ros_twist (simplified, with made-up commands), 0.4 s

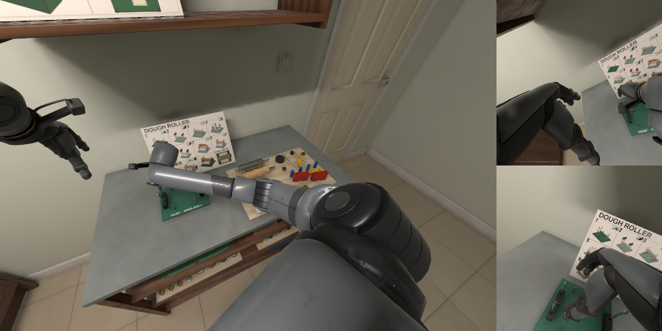R 700 -72 178, 8 29 -95, 96 -29 -1, 75, tips 17 1 124, 28 91 125, 6 93 125, -13 40 66. L 604 59 430, 0 0 -100, -100 0 0, 96, tips 17 13 122, 29 -106 123, 6 -107 125, -18 -107 121. Base. Head -41 45. Camera 111 -52 713, 53 -46 -71, -66 -75 0

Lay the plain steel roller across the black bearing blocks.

right_twist: {linear: {x: -0.054, y: -0.261, z: 0.010}, angular: {x: -0.14, y: 0.16, z: 0.02}}
right_gripper: {position: 0.057}
right_thumb: {thumb_x: 0.000, thumb_y: 0.013, thumb_z: 0.001}
right_index: {index_x: -0.001, index_y: -0.013, index_z: 0.000}
right_middle: {middle_x: 0.000, middle_y: -0.015, middle_z: 0.000}
right_ring: {ring_x: 0.000, ring_y: 0.000, ring_z: 0.000}
left_twist: {linear: {x: 0.000, y: 0.000, z: 0.000}, angular: {x: 0.00, y: 0.00, z: 0.00}}
left_gripper: {position: 0.096}
left_thumb: {thumb_x: 0.000, thumb_y: 0.000, thumb_z: 0.000}
left_index: {index_x: 0.000, index_y: 0.000, index_z: 0.000}
left_middle: {middle_x: 0.000, middle_y: 0.000, middle_z: 0.000}
left_ring: {ring_x: 0.000, ring_y: 0.000, ring_z: 0.000}
cmd_vel: {linear: {x: 0.000, y: 0.000}, angular: {z: 0.000}}
head: {pan: 0.00, tilt: 0.00}
